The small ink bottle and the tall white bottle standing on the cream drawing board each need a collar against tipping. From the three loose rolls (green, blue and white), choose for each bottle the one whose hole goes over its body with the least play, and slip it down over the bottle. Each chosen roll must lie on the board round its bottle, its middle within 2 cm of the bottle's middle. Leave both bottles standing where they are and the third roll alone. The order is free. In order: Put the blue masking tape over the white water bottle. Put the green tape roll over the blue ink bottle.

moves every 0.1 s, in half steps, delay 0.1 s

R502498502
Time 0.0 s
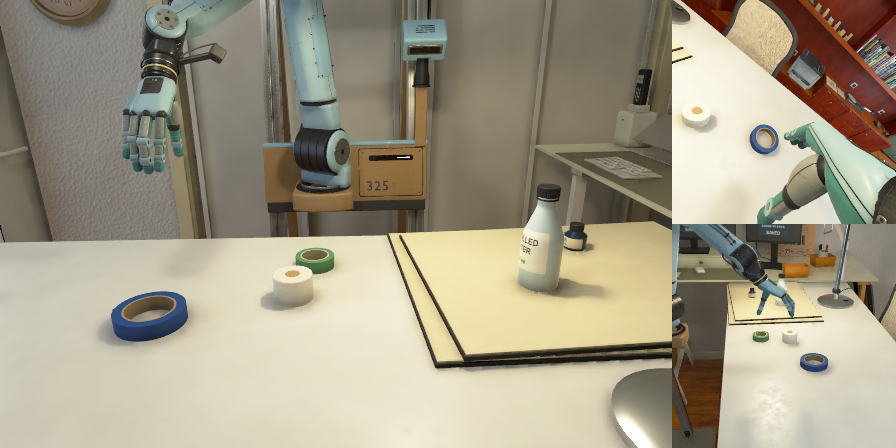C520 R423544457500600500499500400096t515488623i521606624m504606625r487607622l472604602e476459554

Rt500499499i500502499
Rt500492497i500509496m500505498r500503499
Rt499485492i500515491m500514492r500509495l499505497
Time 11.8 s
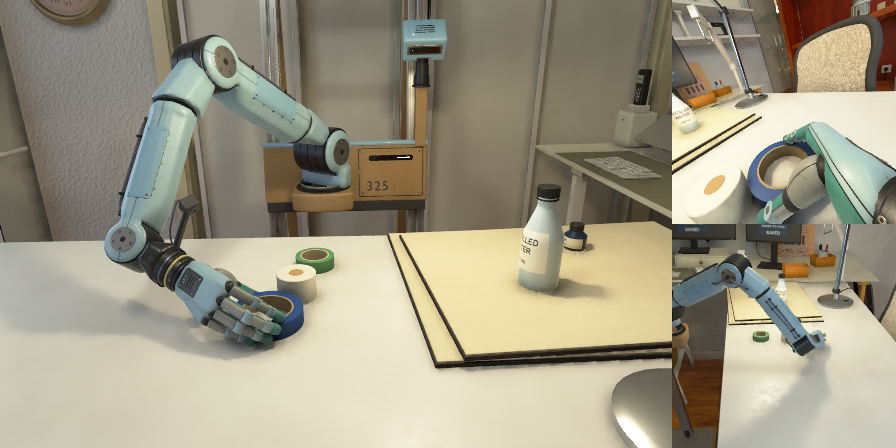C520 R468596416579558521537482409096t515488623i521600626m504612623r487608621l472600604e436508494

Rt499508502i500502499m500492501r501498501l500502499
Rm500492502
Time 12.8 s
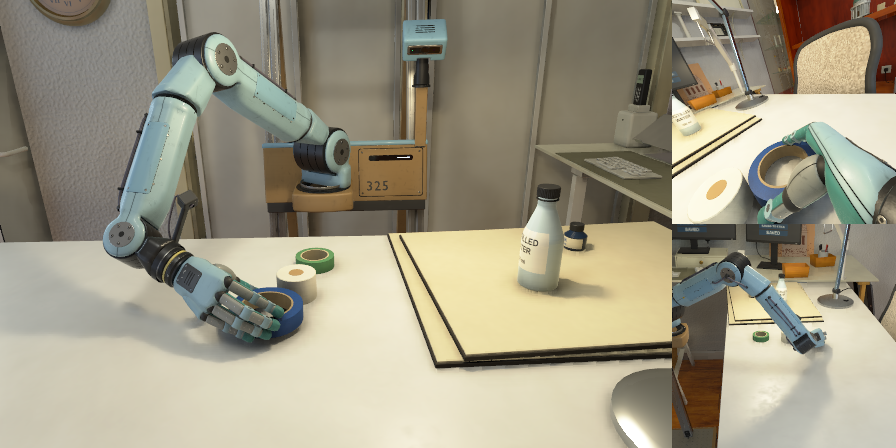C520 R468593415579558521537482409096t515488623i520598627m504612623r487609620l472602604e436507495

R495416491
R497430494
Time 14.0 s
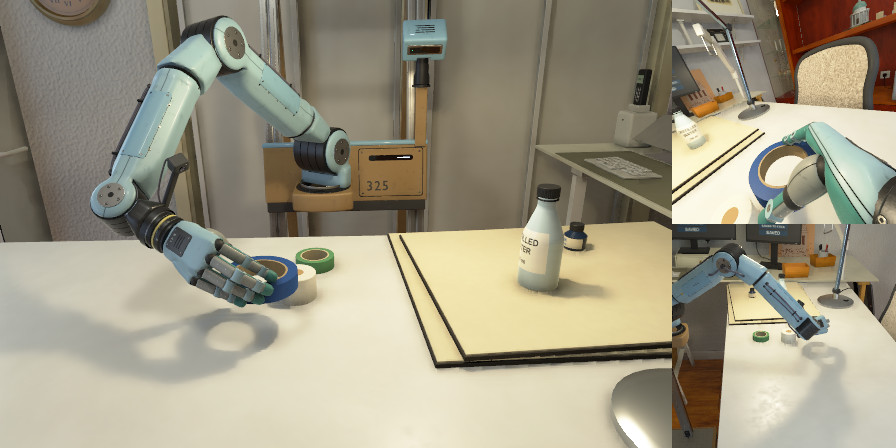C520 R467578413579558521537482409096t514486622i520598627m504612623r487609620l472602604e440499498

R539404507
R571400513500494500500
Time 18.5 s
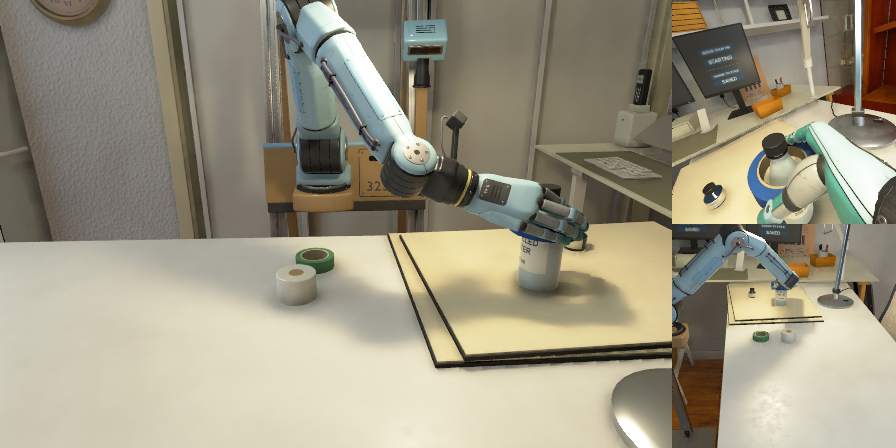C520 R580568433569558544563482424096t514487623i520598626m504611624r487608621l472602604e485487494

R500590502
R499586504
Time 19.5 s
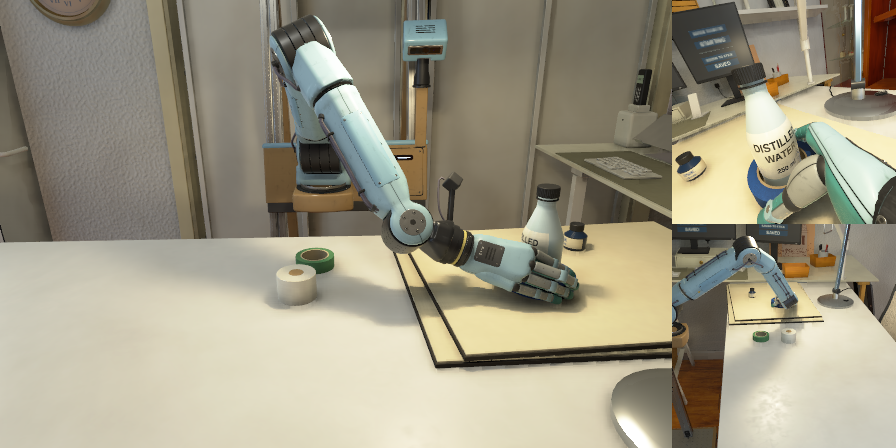C520 R580591433569558544563482424096t514487622i520600626m505611624r488608621l472602604e483502482

Rt500504502m500497501r500497501
Rt500501500m499500500r499500500
Rt500501500m500501500r500501500
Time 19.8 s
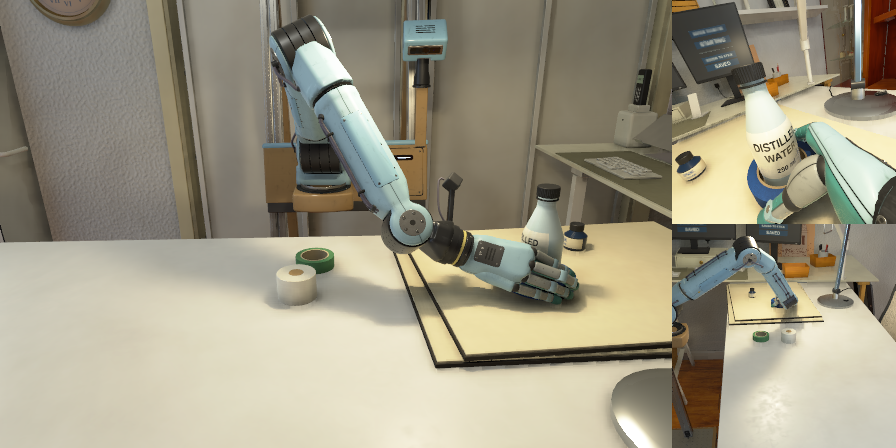C520 R580591433569558543563482424096t515485622i520600626m505611624r488608621l472602604e483502482

Rt500501500i500501500m500500499l500501499
Ri500502499m500500499r500500499
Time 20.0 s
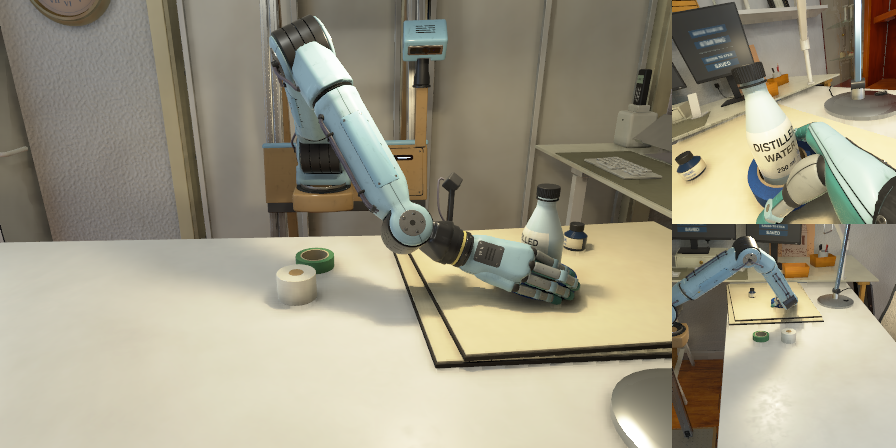C520 R580592433569558543563482424096t515483621i520601626m505613624r487610621l472602604e483502482

Rt500499500r500500499l500502499
Rt500497498i500505498m499503497r500503497l500502499
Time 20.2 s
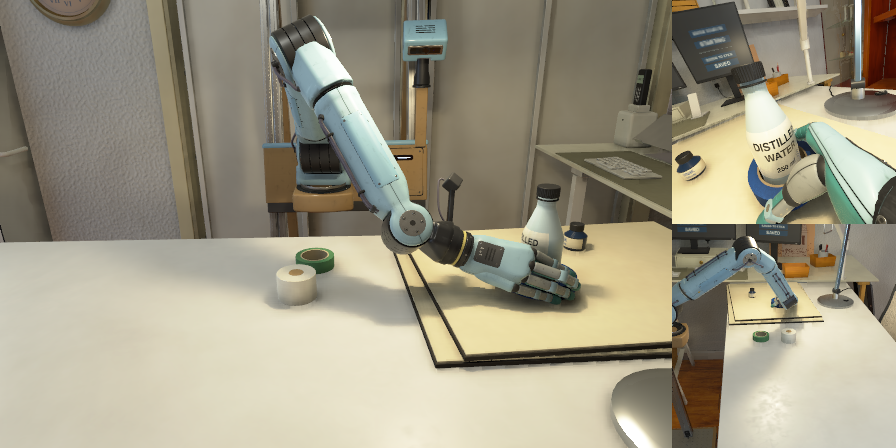C520 R580592433569558544563482424096t515482620i521602626m505614623r488611621l473601604e483502482

Rt500495496i500512494r500504497l499508495
Rt500497497i500514493r500503498l500506496
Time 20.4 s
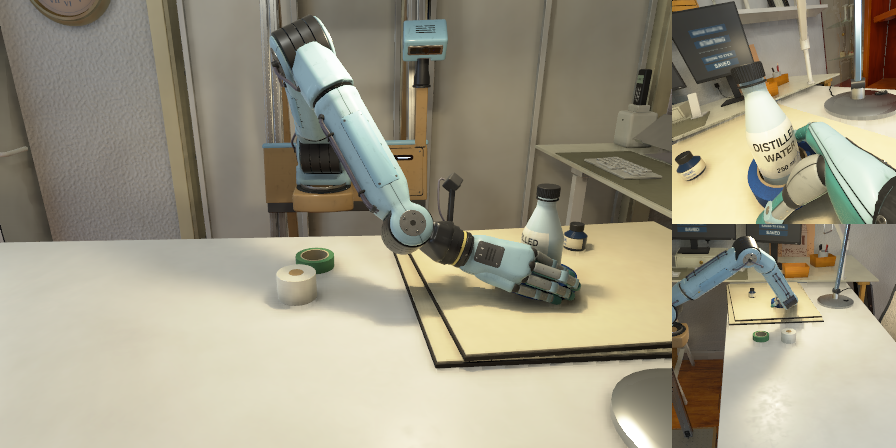C520 R580592433569558544563482424096t515482621i521600626m505614622r488611619l473602603e483502482

Rt500501500i501514493m500499500r500501500
Rt503502501i501509495m500497501l499504498
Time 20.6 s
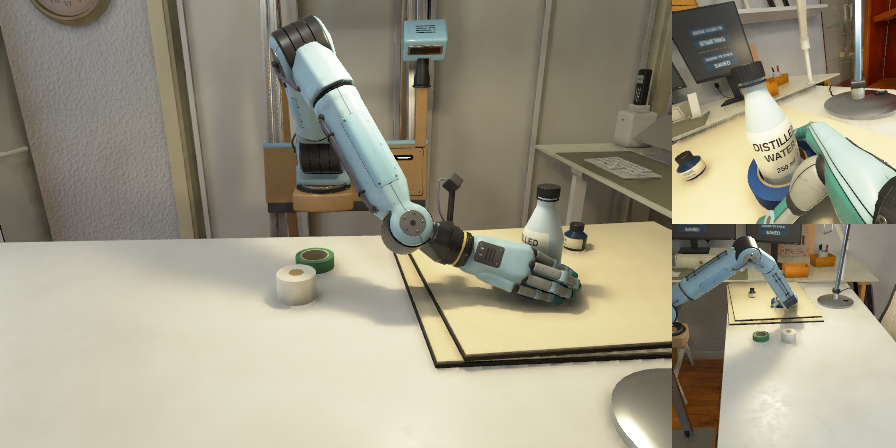C520 R580592433569558544563482424096t515479618i520607623m504617620r488614617l473606601e483502482

Ri501505497m500497502
Rt501500500m500498501l499503498
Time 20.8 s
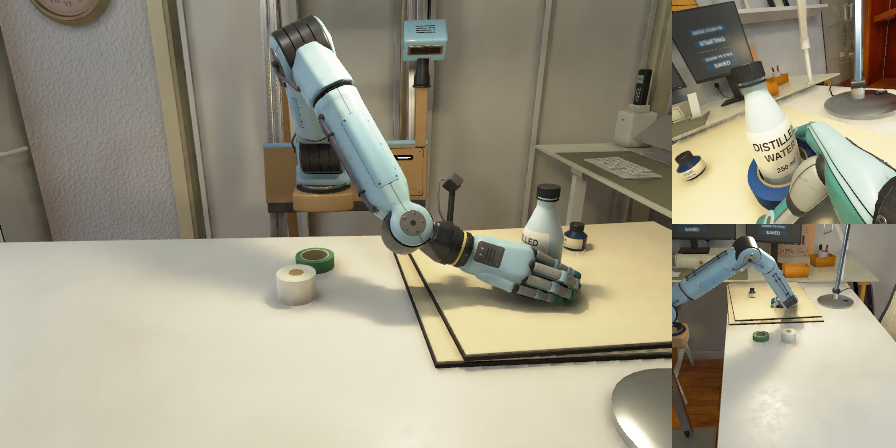C520 R580592433569558544563482424096t516481619i521612621m504615620r488614618l473607600e483502482

Rt498500500l500502498
Rl500501499
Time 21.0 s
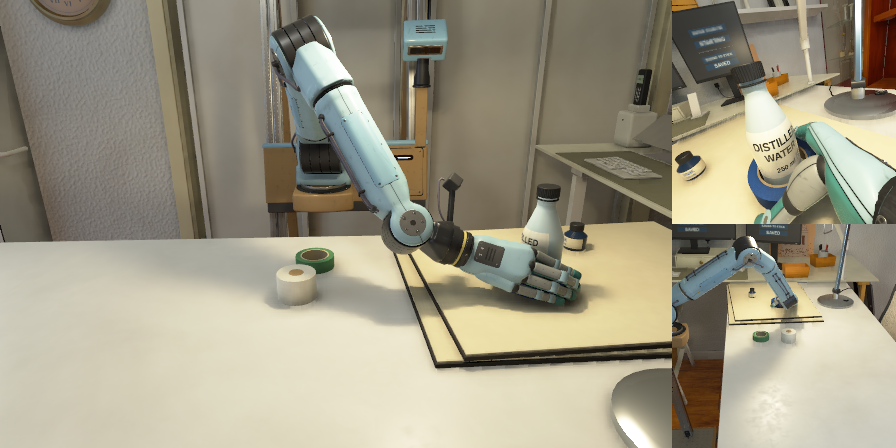C520 R580592433569558544563482424096t517481619i521612622m504614621r488614618l472609599e483502482

hold
Rm500499501
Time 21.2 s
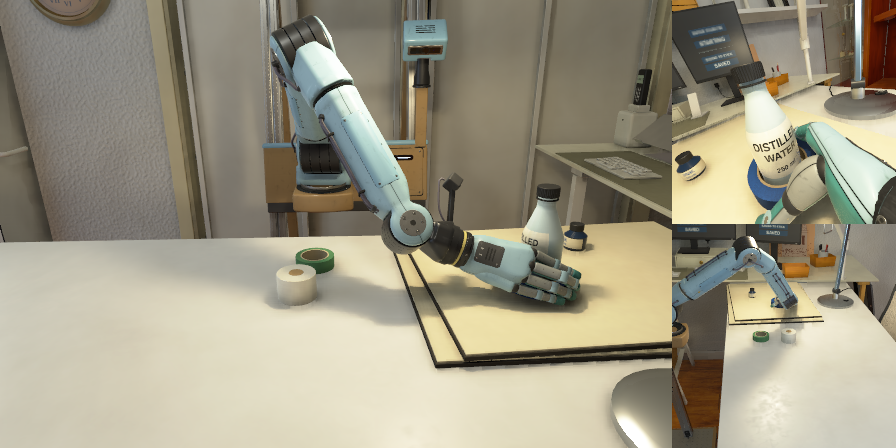C520 R580592433569558544563482424096t516481619i521612622m504614621r488614618l472610598e483502482

R498488502t500497499i500504497m500501499r500502498l500503498e507492505
R494470497i500507496m500503498r500503498
R483452488t500497499i500507496
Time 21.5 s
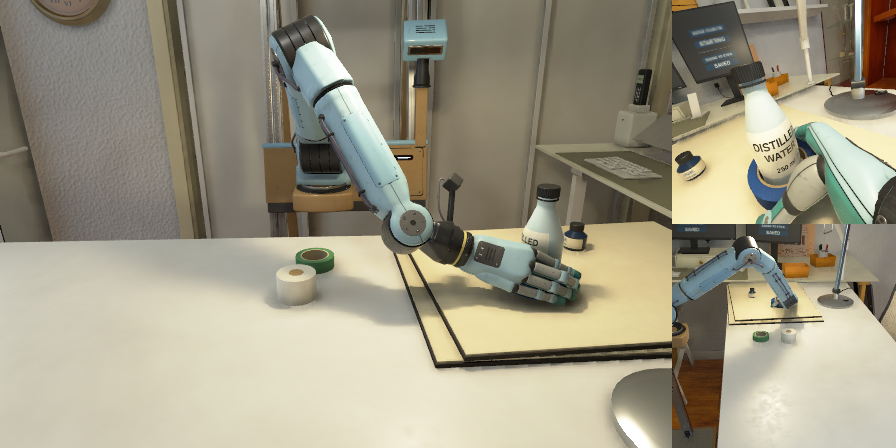C520 R580591433569558544563482424096t515481619i521612622m504614621r488614618l472611597e484502482

R464438471t500498499i500506496l500501499
R439434456500500502500t500505503i500489505m500495503r500496502l500496503
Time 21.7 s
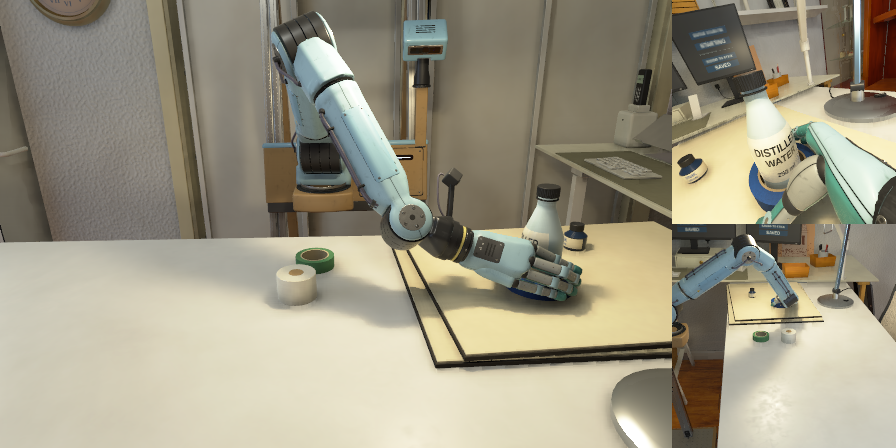C520 R579588432569558544563482424096t515479618i521614621m504616620r487616616l472613596e484500483

R414434446t500509505i500487505m500491505r500492505l500493505
R394440462499504508500t500512505m500489505r500489505l500492506
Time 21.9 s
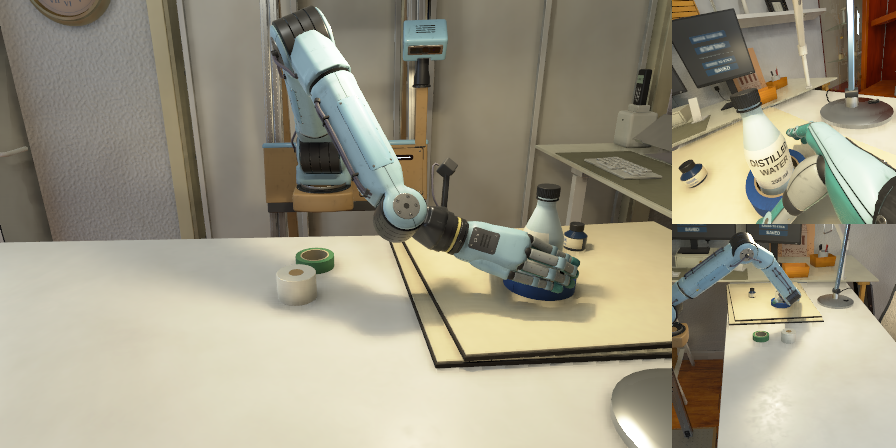C520 R575583429569558544563482424096t515479618i521611622m504616620r487616616l472611597e483497485

R382448492496512514500t500511504i500497501m500489503r500489503l499493504
R376458526495518520500t500505502i500501499m500496501r500495501
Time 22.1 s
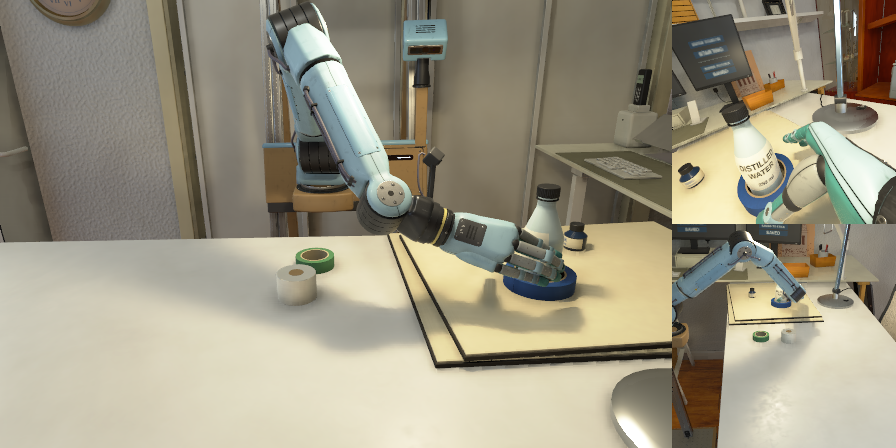C520 R567579425568559543563483424096t515486622i521599626m504608624r488609620l473605602e480495487

R374472552493520523500m500496501r500497500l500499501
R372486566495520526500m500497500r500498500l500502499e478414602
